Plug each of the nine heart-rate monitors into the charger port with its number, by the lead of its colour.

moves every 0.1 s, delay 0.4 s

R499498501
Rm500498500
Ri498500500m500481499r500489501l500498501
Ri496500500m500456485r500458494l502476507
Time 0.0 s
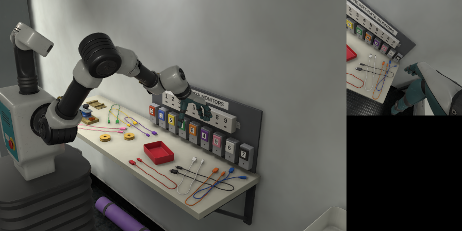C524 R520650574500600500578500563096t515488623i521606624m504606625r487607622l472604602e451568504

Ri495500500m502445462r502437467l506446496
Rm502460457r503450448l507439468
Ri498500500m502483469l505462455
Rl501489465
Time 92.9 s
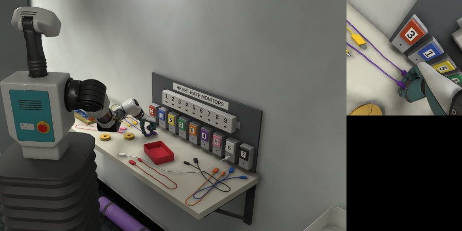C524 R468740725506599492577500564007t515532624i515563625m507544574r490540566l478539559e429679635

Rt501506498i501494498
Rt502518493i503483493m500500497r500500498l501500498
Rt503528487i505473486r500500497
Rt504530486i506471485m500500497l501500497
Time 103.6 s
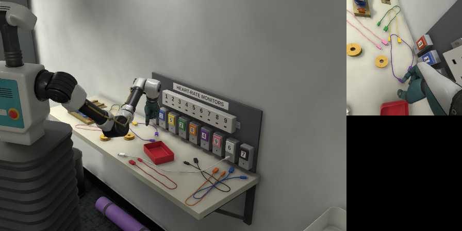C524 R468713705487593467507534594013t515527625i515566625m507543574r490540566l479539560e435684634

B543562458
B543561459
B541558461
B539556461
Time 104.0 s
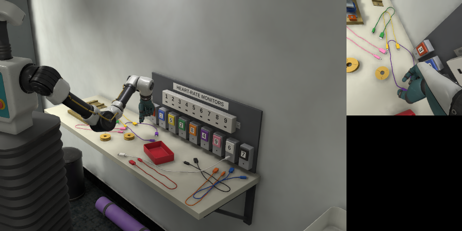C524 R459713714483593469518534592013t515527625i515566625m507543574r490540566l479539560e418684648

B536552464
B533548467
B530544470
B526539473
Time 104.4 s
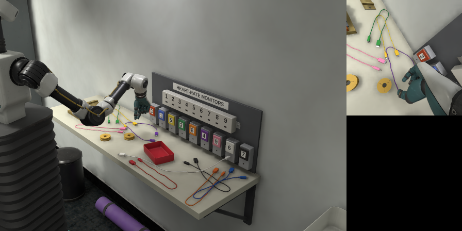C524 R453713724479593471529534589013t515527625i515566625m507543574r490540566l479539560e404684663

B523533477
B519528481
B515522485
B510517489
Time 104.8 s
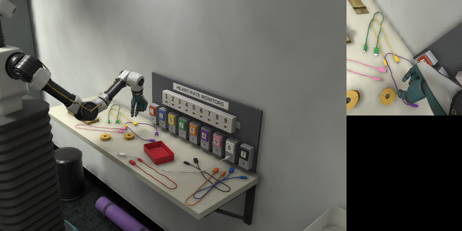C524 R448714732476593473538534586013t515527625i515566625m507543574r490540566l479539560e394684676

B506510494
hold
hold
hold
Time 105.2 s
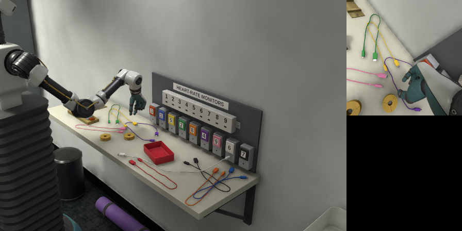C524 R446714738475593475543534584013t515527625i515566625m507543574r490540566l479539560e389684684

hold
hold
R499498498498505500500
R501499494497510501500
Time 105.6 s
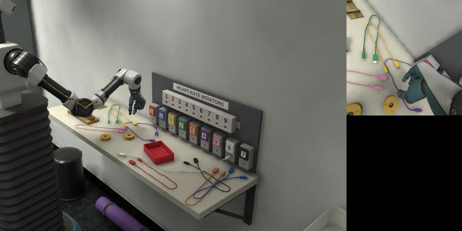C524 R446713739475593475543534583013t515527625i515566625m507543574r490540566l479539560e387684686

R502499490496515501500
R503499488496518501500
R503498487495520500500
R502498488495520500500
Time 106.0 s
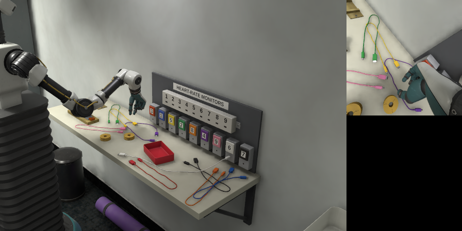C524 R446713738474593475545535582013t515527625i515566625m507543574r490540566l479539560e387684686

R502498489496520499500
R502498489496520499500
R502497488496520499500
R502497488496520499500
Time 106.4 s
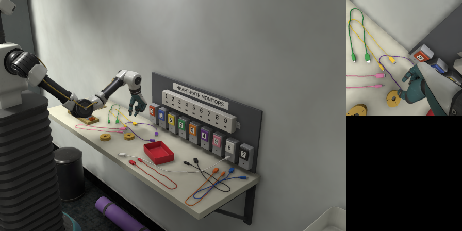C524 R447714734467591477562540567013t515527625i515566625m507543574r490540566l479539560e387685685

R502498488496520498500
R502498488496520498500
R501498489497520498500
R502497488497520497500
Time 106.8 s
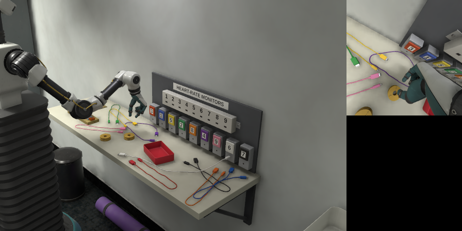C524 R448713730462590482579542545013t515527625i515566625m507543574r490540566l479539560e387686683

R501498488497520496500
R501498489497520496500
R501498489498520496500
R501497489498519496500
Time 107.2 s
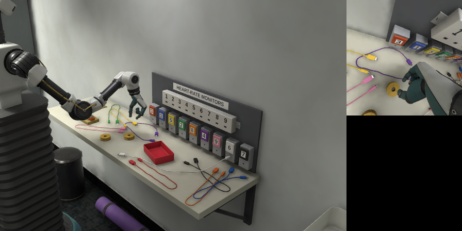C524 R449713725459591488589542519013t515527625i515566625m507543574r490540566l479539560e386686682

R501498488498519495500
R501498489497520495500
R501498489498520494500
R501498489498519494500
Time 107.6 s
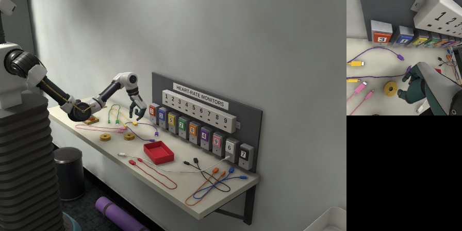C524 R451713721462592496592538492013t515527625i515566625m507543574r490540566l479539560e385688680

R501499488498519493500
R501499489499519493500
R500499489499519493500
R500498489499519492500
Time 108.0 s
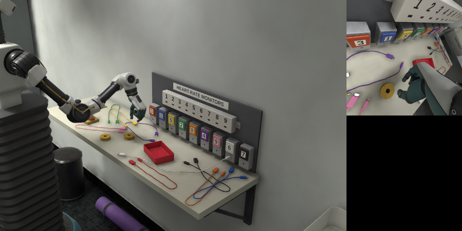C524 R452713717469595503589530466013t515527625i515566625m507543574r490540566l479539560e384689679

R500499490499518492500
R500499490499518491500
R501500489499518491500
R501500489500518491500
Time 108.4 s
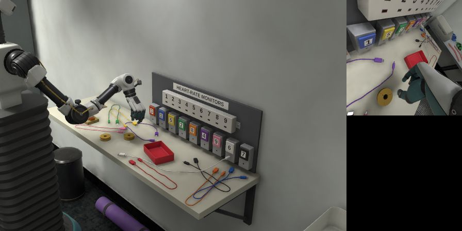C524 R453713712479597508579522443013t515527625i515566625m507543574r490540566l479539560e382690678

R501501490500518490500
R500501490500518490500
R500501490500517489500
R501501490500517489500
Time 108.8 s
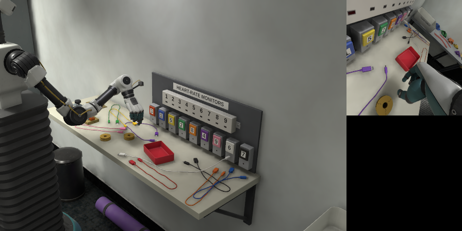C524 R454714708494599510564512424013t515527625i515566625m507543574r490540566l479539560e380692677

R501502490500517489500
R501502490500517488500
R501504489500516488500
R502505489501516488500
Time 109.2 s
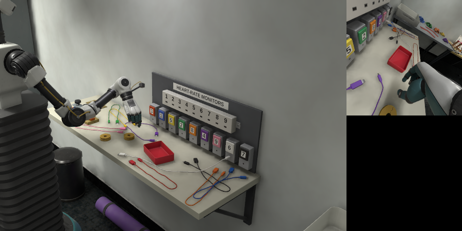C524 R456715704510599510544505411013t515527625i515566625m507543574r490540566l479539560e378693676

R503506489501516487500
R503507489501516487500
R504510489500516487500
R505513489501515488500
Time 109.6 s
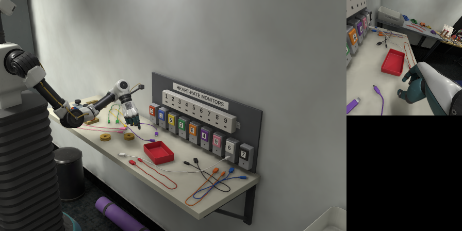C524 R457716699528596506523499403013t515527625i515566625m507543574r490540566l479539560e376695676

R506515490501512491500
R506516491501509494500
R504510495
R501502498500502499500
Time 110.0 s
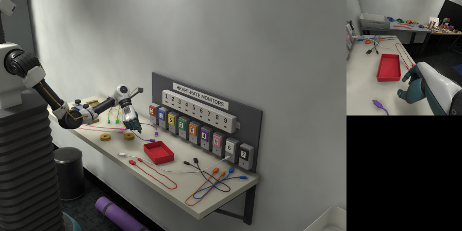C524 R460720694545589498500498400013t515527625i515566625m507543574r490540566l479539560e374696676

R499498500
hold
hold
R504502511
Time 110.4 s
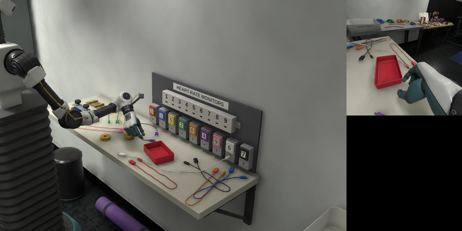C524 R463726691553585493487500401013t515527625i515566625m507543574r490540566l479539560e374696677

R510506522
R514509531
R516511533
R516513533
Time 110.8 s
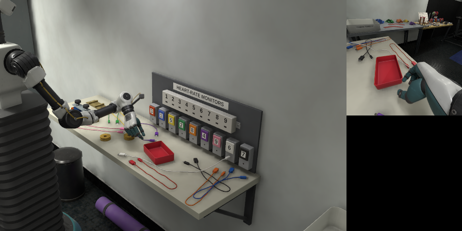C524 R463726691553585492486499401013t515527625i515566625m507543574r490540566l479539560e374695677

R514513528
R508515519501500499500
R503516509
R499516501
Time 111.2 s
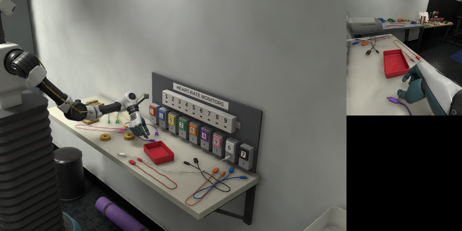C524 R469731703552585492486499401013t515527625i515566625m507543574r490540566l479539560e378691690

R499512499
R498507499
hold
R498499500
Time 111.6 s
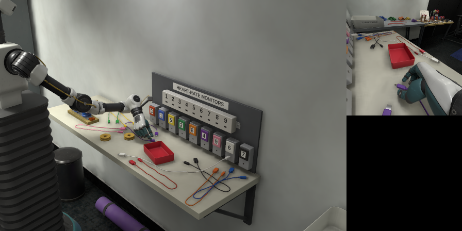C524 R473737710553584493486500401013t515527625i515566625m506543574r490540566l479539560e382683701

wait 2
R499498500t499506500i500496500
R499497500
Rt499506499i500496500
Rt500506499i501496500
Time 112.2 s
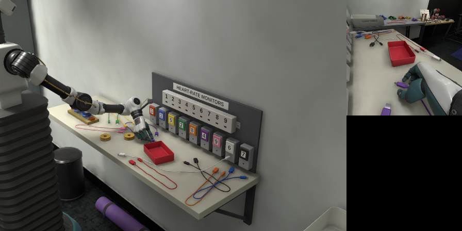C524 R473740710553584493486500401012t516527625i515566625m507543574r490540566l479539560e382682702

Rt500505500i500496500
Rt500503500i500495500
Rt500503499i500495499
Rt502515494i503484494m500500498r500500498l500500498
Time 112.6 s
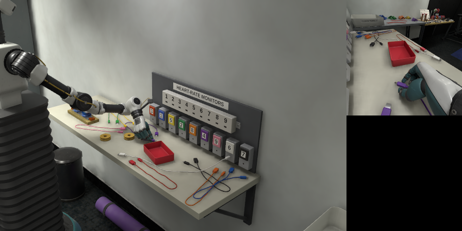C524 R473740710553585493486500401004t515533624i515562625m507543574r490540566l479539560e382682702

Rt503526488i505474487m500500497r500500497
Rt504530486i506472485m500500497l501500497
Rt504530486i506471485m500500497r500500497
Rm500500497r500500497l501501498
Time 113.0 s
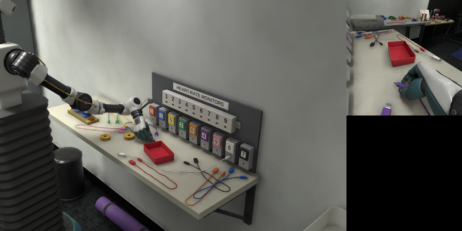C524 R473740710553584493486500401001t515536624i516559626m506543574r490540566l479539560e382682702

Rm500500497l501500498
Rm500500497r500500497l500500498
hold
R498491500499501498500i506472485m500500497r500500497l500500498
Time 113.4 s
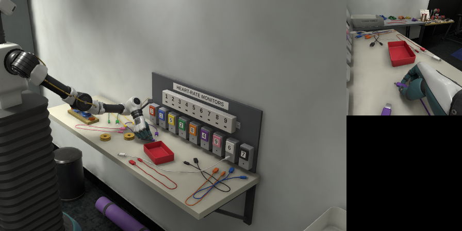C524 R473740710553584493486500401000t515537624i516557625m507544570r490540562l479539556e382682702

R498478501497502495500
R497463502497503491500m500500497r499501498l500501498
R496452503497504488500
R495446502498504486500
R496443502501504484500m500501499r500501499l500501499
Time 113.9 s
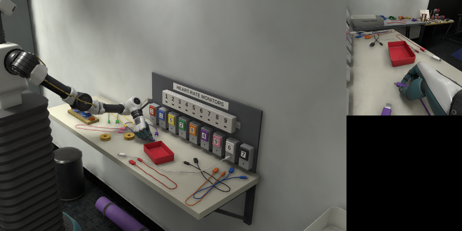C524 R473739710554584492486500401000t515537624i516557625m507544566r491540559l479540554e382682702

R497442501503503483500
R499441501505502483500
R501441500507501483500r500502499
R502440499508499483500
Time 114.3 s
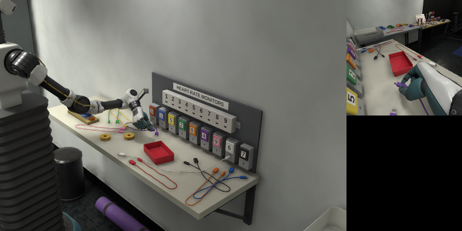C524 R473722711565575486481499402000t515537624i516557625m507544564r490541557l478541552e379686700

R503441499509498483500
R503441499510497483500
R503441499510496484500
R502442499510496484500
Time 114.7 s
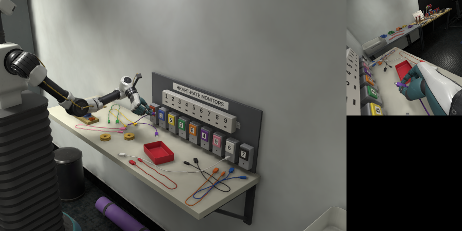C524 R473699711580559489479510403000t515537624i516557625m507545563r490542556l478541551e378688697

R501442499510495484500
R500442499510494485500
R500442499510494485500
R499442499510494486500
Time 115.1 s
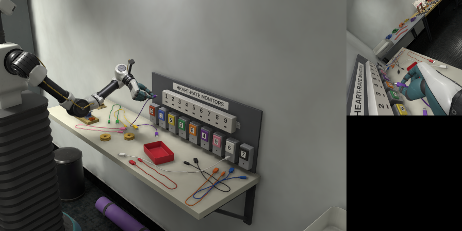C524 R475675711591540499487527405000t515537624i516557625m507545563r490543556l478541551e380687694

R498442499510494486500
R497441499510493485500
R495442499509492485500
R494442499509492485500
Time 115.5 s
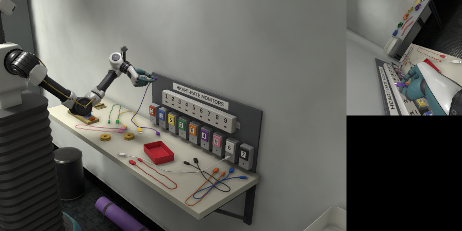C524 R476652711598520510501541409000t515537624i516557625m507545563r490543556l478541551e385685693

R493443499509492486500
R493445499508492486500
R492450499507493487500
R493461499505494490500
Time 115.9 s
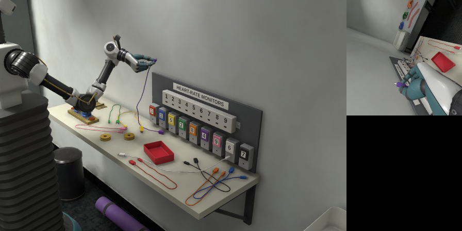C524 R476628711598498521519551416000t515537624i516557625m507545563r490543556l478541551e390680693

R494473499503496494500
R496486500501498497500
hold
hold
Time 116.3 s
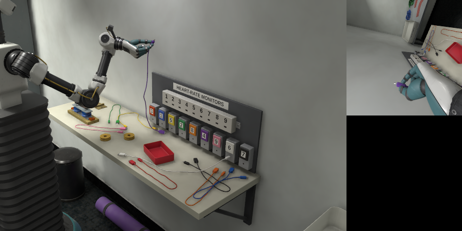C524 R474606711593477529537555425000t515537624i516557625m507545563r490543556l478541551e394674693

hold
hold
hold
hold
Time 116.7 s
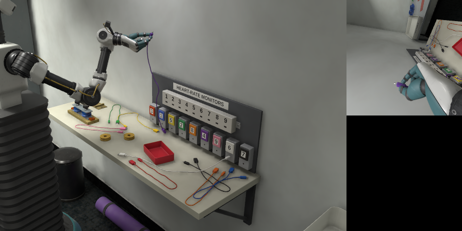C524 R473600711590471532543554428000t515537624i516557625m507545563r490543556l478541551e396672694

R497498500
hold
hold
Rt506530486i506472486
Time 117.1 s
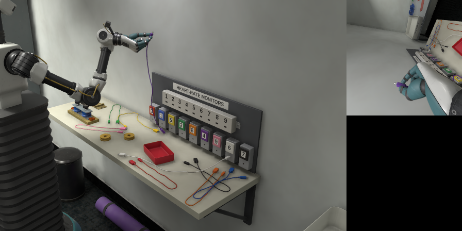C524 R473600711590471532543554428000t515537624i516557625m507545563r490543556l478541551e396672694

hold
hold
hold
hold
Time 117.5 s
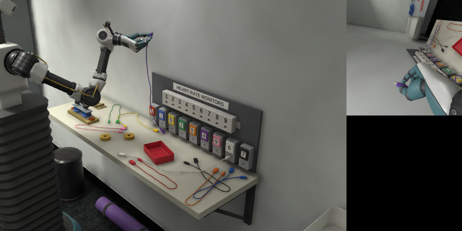C524 R472600711590471532543554428000t515537624i516557625m507545563r490543556l478541551e396672694

hold
R499498500
R500498500
R501497501500499500500
